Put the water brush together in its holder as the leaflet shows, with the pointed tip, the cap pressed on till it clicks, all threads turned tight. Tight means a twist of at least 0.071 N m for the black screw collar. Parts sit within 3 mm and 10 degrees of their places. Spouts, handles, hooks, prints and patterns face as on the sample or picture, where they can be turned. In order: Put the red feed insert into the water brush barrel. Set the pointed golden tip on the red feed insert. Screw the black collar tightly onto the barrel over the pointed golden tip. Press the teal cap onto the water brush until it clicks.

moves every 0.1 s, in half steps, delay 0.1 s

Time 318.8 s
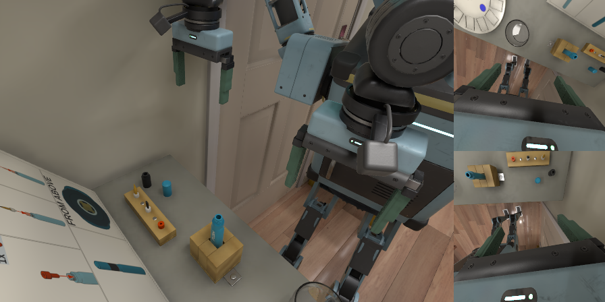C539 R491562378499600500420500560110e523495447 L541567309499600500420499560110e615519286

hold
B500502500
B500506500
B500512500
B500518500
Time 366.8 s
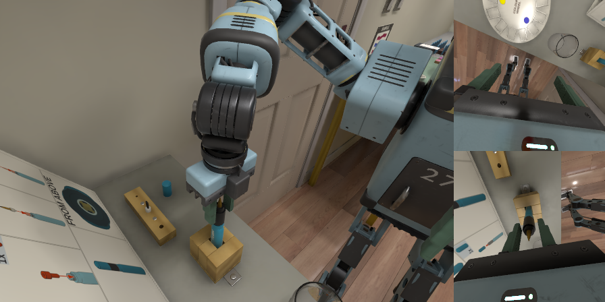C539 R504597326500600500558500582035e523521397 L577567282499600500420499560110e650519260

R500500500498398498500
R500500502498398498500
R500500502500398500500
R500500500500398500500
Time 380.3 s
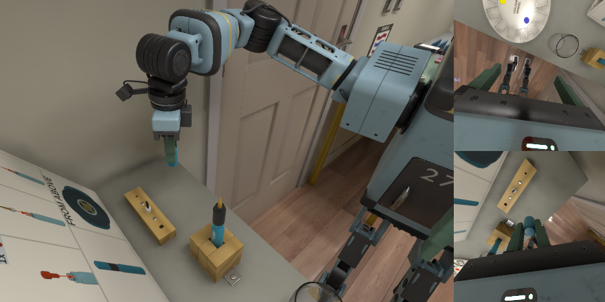C539 R479590359499600500492500600023e523535422 L576567282499600500420499560110e650519260

R552434434500500498500
R555444426
R558452423
R561466421
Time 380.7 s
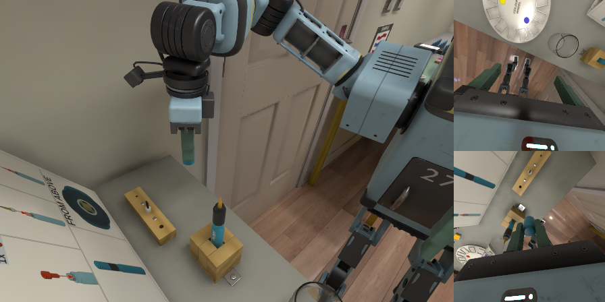C539 R491577343500600500492500600023e525523412 L576567282499600500420499560110e650519260

R561480419
R552492430
R538502449
R523504470
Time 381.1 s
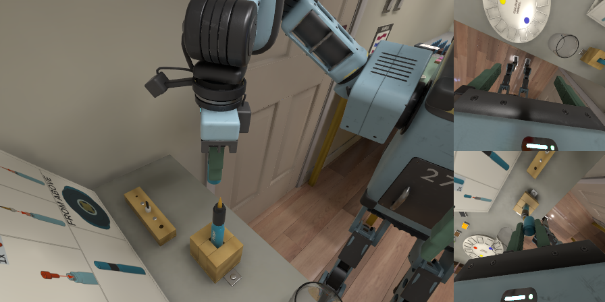C539 R502574328500600500492500600023e527516400 L577567282499600500420499560110e650519260

R509502488
hold
hold
hold
hold
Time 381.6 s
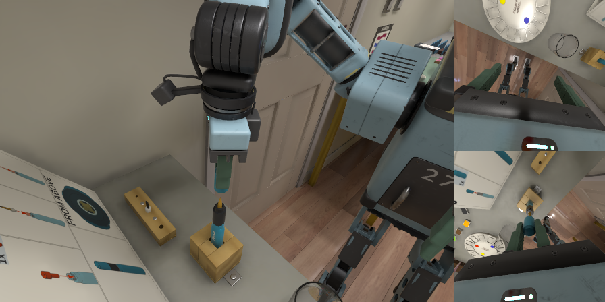C539 R504574326500600500492500600023e527515399 L577567282499600500420499560110e650519260

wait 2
R502516502498500502500
R503532503495500503500
R503540503495500505500
R502538500495500505500
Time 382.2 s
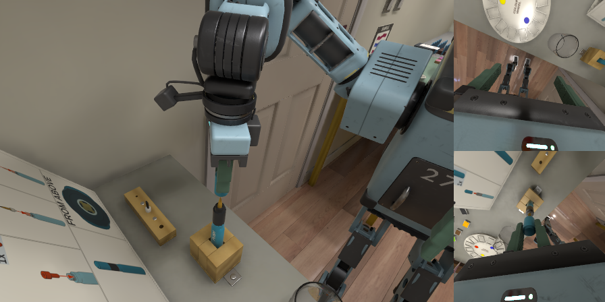C539 R504579327498600498492502600023e526517402 L577567282499600500420499560110e650519260

R502534502495500503500
R502526502496500501500
R502518500
R500512500500504500500
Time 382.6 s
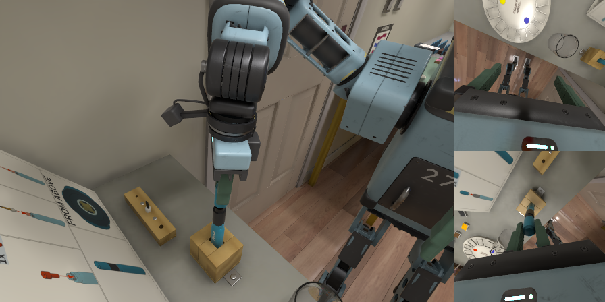C539 R504586327496600494492505600023e525520404 L576567282499600500420499560110e650519260

R500506500500528500500
R500504500498554498500
R500504500497568495500
R500504500497576495500
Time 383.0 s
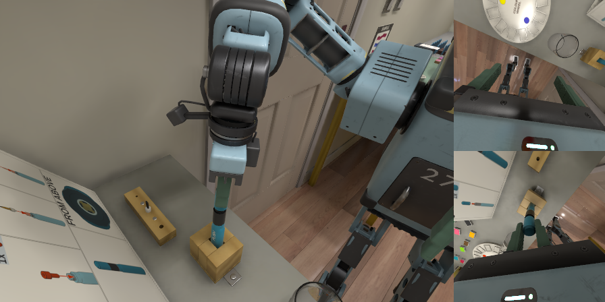C539 R504587327495600494519506598023e526517403 L577567282499600500420499560110e650519260

R500506500497580495500
R500506502499574496500
R498504500506546493500
R497504497510516490500
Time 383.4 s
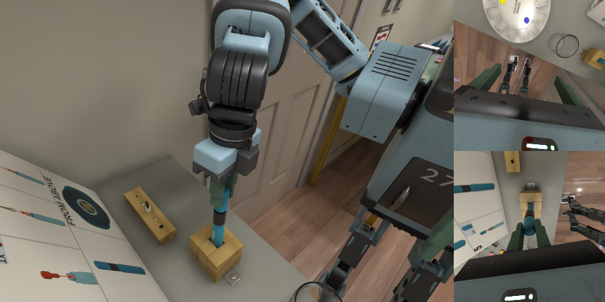C539 R504588327496600495568506573023e528514400 L576567282499600500420499560110e650519260

R497512497508502493500
R498518500
R500522502
R500530502
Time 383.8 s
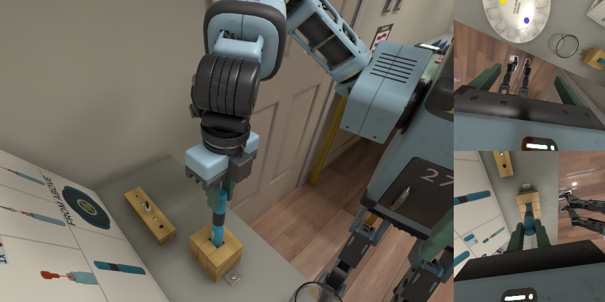C539 R504589326500600499570501571023e527514397 L577567283499600500420499560110e650519260

hold
hold
R499522504
R499512504502498498500
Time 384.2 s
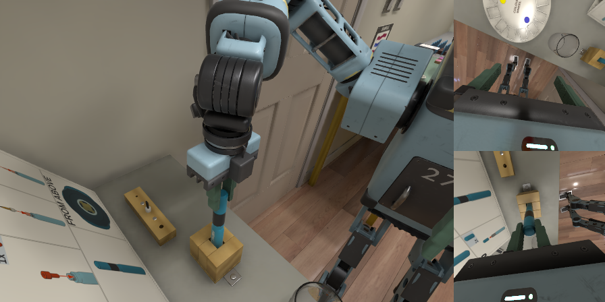C539 R504589326499600499570501571023e527514397 L577567283499600500420499560110e650519260

R498504502502494498500
R500498502500492498500
R500496502
hold
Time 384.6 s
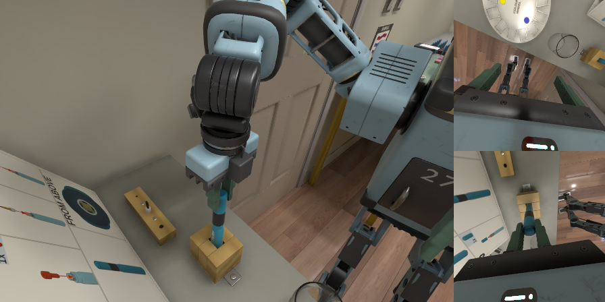C539 R504588326500600500567500574023e527515397 L576567282499600500420499560110e650519260

hold
hold
hold
hold
hold
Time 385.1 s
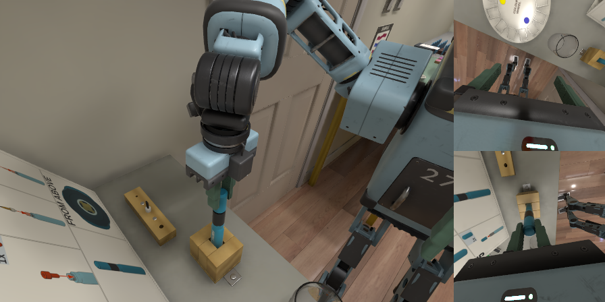C539 R504588326500600500567500574023e527514397 L576567282499600500420499560110e650519260

R500496500500484500500
R500490500500468500500
R500488500500464500500
R500486500500464500500
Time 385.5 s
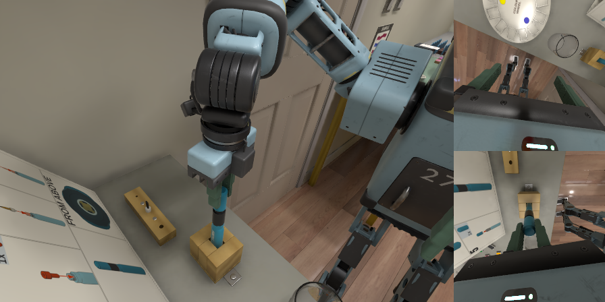C539 R504586326500600500552500585023e527515398 L577567282499600500420499560110e650519260

R500486500500464500500
R500488500500466500500
R500494500500478500500
hold
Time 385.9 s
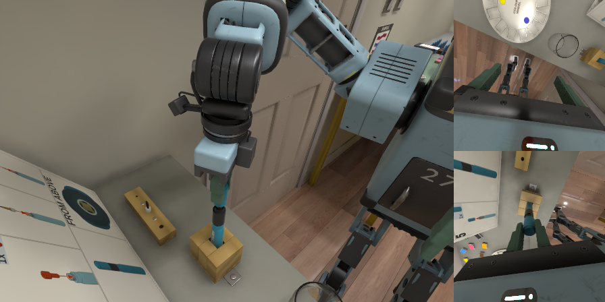C539 R504584327500600500531500595023e526516399 L577567282499600500420499560110e650519260

hold
R502506500495502503500
R503510503490500506500
R503510503492500507500
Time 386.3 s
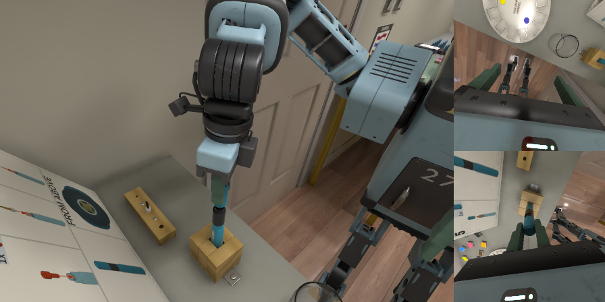C539 R504585327497600496530504595023e526517401 L577567282499600500420499560110e650519260

R504510501495500503500
R502510498
R500510500500504500500
R498506500500528500500
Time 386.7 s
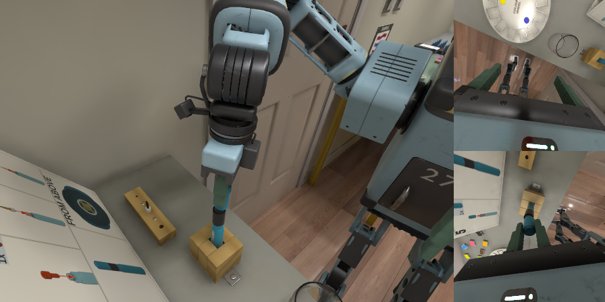C539 R504587327496600494532507595023e526518403 L576567282499600500420499560110e650519260

R500504500498554498500
R500504500497570495500
R500504502497576495500
R500506502497578495500
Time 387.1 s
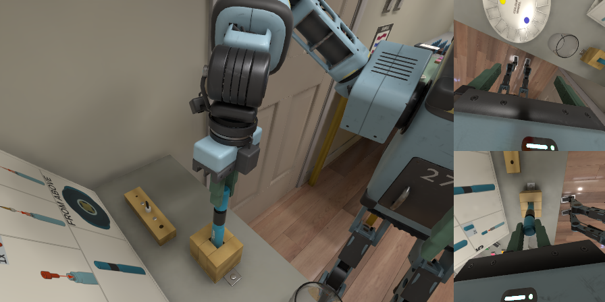C539 R504587327496600494572507569023e528514401 L577567282499600500420499560110e650519260

R500502500499574496500
R498502498506546493500
R497504497510516492500
R497506497508502493500
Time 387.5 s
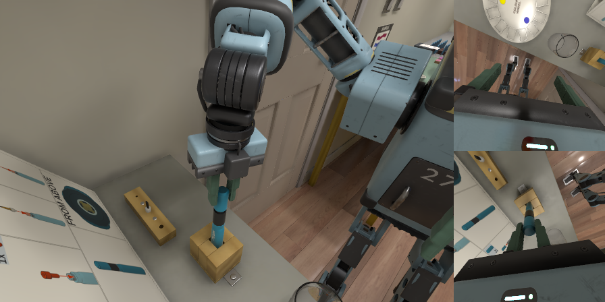C539 R504588327499600499592502539023e529512397 L577567282499600500420499560110e650519260

hold
hold
hold
hold
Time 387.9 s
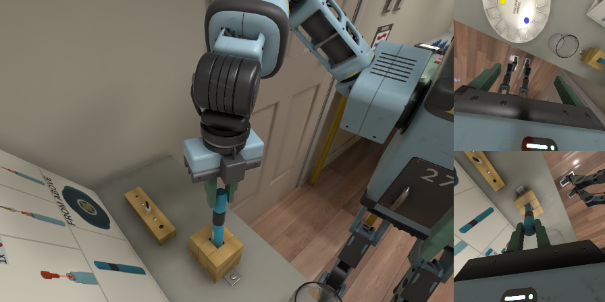C539 R504588326500600500592500539023e529512396 L577567283499600500420499560110e650519260

R500500500
hold
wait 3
R500508500
R500516500
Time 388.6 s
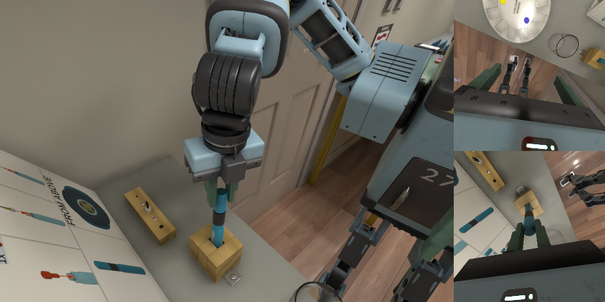C539 R504589326500600500592500540023e529512396 L577567282499600500420499560110e650519260

R500522502
R500530502
R500536502
R500540502
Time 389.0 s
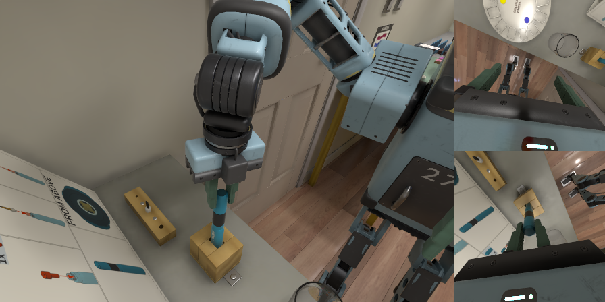C539 R504589326499600499592502540023e529512395 L577567283499600500420499560110e650519260

R499540504503500497500
R499538504
R499530504
R499520504
R500512502
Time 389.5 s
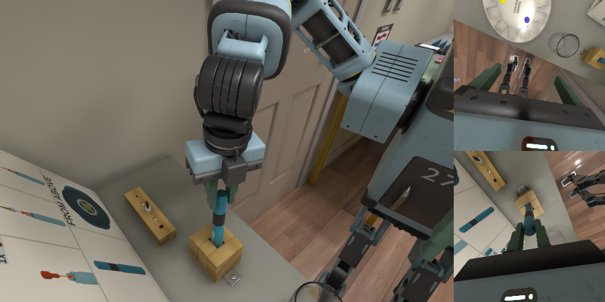C539 R504589326499600500592501540023e529512395 L577568283499600500420499560110e650519260

R500504502
R502502502
hold
hold
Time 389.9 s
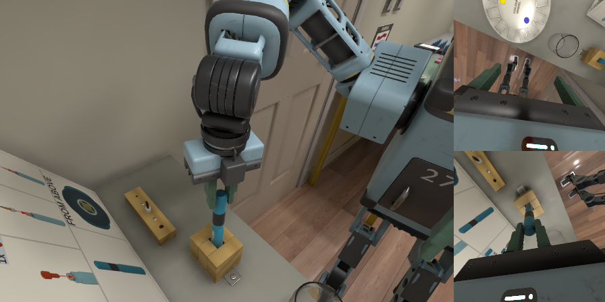C539 R504589326500600500592500540023e529512396 L576567282499600500420499560110e650519260

hold
R500500502500496498500
R500498502500490498500
R500496500502486500500
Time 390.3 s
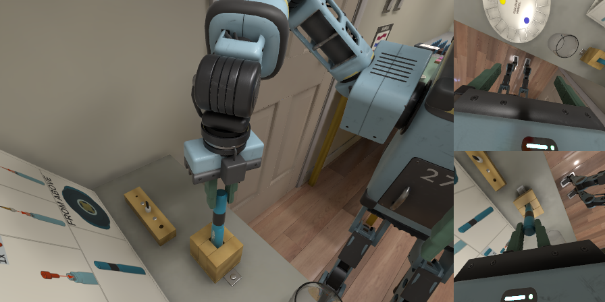C539 R504589327500600499590500543023e529513396 L576567282499600500420499560110e650519260

R502496500502486500500
hold
R500500500
R500500500500500498500
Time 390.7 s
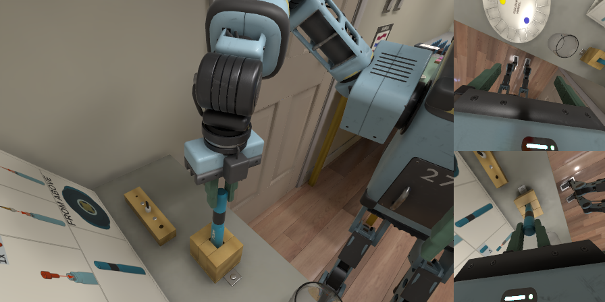C539 R504588327499600500587501548023e529513396 L576567282499600500420499560110e651519260

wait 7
R502500500
hold
hold
R502504500500498498500
R502508500500496498500
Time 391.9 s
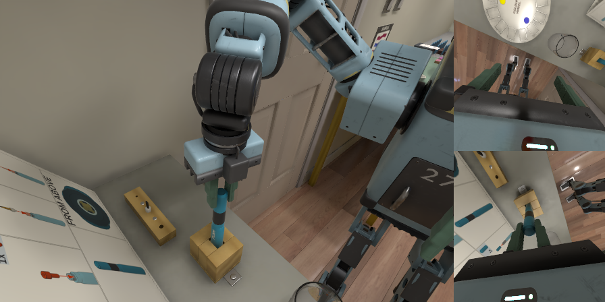C539 R504588326500600500587501549023e529513396 L576567282499600500420499560110e650519260

hold
hold
R502502502500498498527
hold
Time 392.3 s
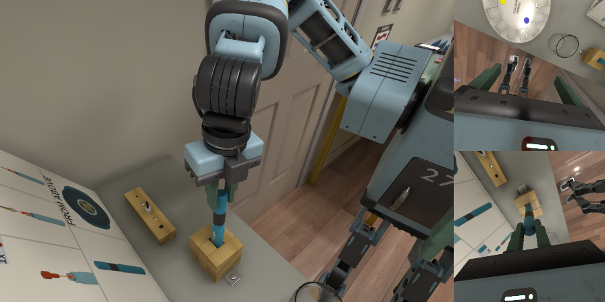C539 R504589326500600500586500550024e528513396 L577567282499600500420499560110e650519260

R500502500500500500500
hold
R500498500
R500484500500496500500
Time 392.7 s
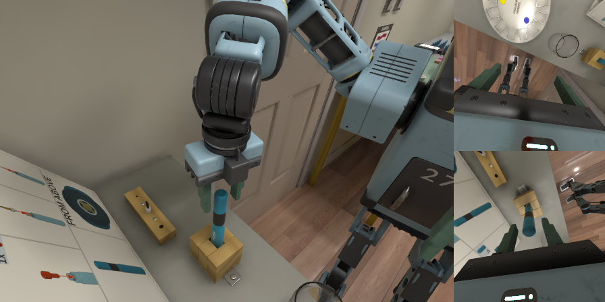C539 R504589327500600500586500551050e528513396 L577567282499600500420499560110e650519260

R500466500500490500500e501500506
R503446503500486500500e496506518
R508430510500486500500e501504525
R520434529500486500500
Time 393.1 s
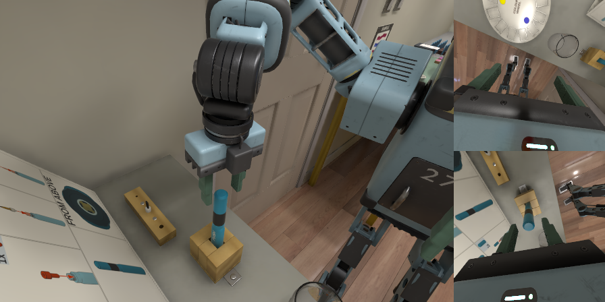C539 R505580327500600500582500557050e528513400 L576567282499600500420499560110e651519260

R531450544502486500500
R530466541500486500500
R522486530500490498500
R511496515502494498500
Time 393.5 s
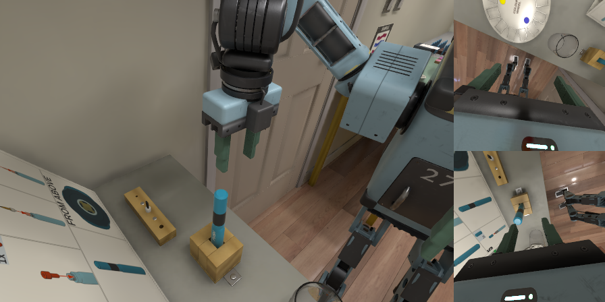C539 R511570335500600499576501565050e531514410 L577567283499600500420499560110e650519260

hold
hold
hold
hold
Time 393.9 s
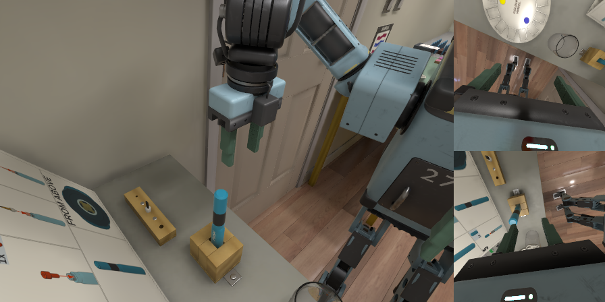C539 R511570336500600501575500567050e531513410 L577567282499600500420499560110e650519260

hold
hold
hold
hold
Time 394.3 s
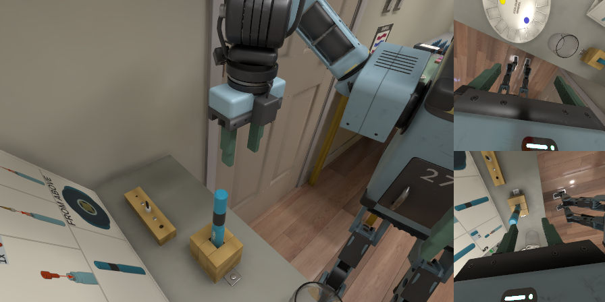C539 R511570336500600501575499567050e531513410 L576567282499600500420499560110e650519260

hold
hold
hold
hold
